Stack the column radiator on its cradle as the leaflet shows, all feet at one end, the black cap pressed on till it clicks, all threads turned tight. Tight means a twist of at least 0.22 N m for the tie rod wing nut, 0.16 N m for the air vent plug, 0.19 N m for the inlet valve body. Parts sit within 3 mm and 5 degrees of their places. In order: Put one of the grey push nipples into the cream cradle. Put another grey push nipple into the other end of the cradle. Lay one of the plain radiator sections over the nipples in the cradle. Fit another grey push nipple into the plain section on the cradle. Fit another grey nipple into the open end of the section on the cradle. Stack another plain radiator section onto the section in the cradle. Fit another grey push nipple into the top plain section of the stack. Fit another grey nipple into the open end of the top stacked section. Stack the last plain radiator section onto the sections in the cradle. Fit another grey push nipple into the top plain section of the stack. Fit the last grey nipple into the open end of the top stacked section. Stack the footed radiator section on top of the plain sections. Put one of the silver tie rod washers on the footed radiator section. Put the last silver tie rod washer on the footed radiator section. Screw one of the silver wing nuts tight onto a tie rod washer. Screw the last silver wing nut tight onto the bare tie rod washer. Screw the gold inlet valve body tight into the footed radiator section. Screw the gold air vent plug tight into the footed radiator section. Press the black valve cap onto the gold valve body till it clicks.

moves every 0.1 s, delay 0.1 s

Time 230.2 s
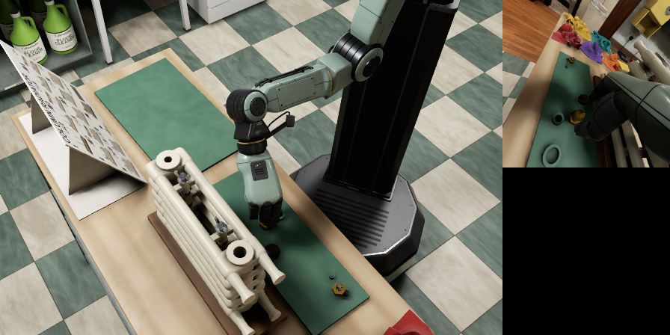C552 R510762422500600499523500403030t519522649i519590650m508552589r487548579e565714504

R501519500
R500517500
R500513500t500502500i500497500
R500508500t500505500i501494500
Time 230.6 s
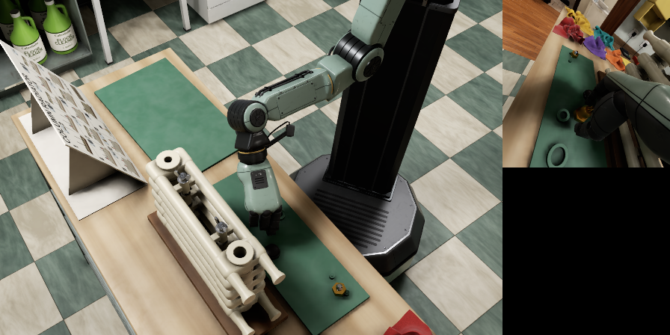C552 R510769422500600500522500402030t519522649i519590650m508552589r487548579e566715505

R500504500t500505500i501494500
Rt500504500i501494500
Rt500504500i500494500
Ri500494500
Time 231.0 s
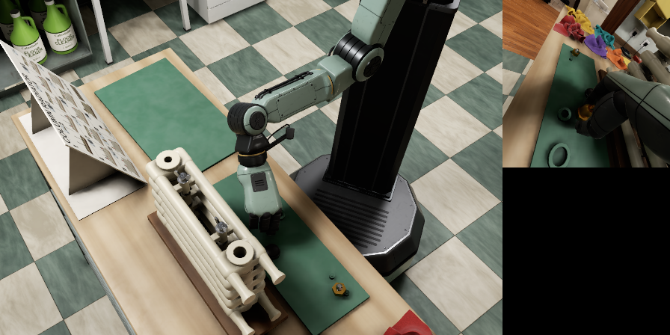C552 R510771422500600500522500402020t520528649i520582650m508552589r487548579e566715505

Rt500504500i500497500
Rt500504500i500500499
Rt500504500
Rt500505499i501491498m500500499
Rt501511497i503483497m500500496r500500497
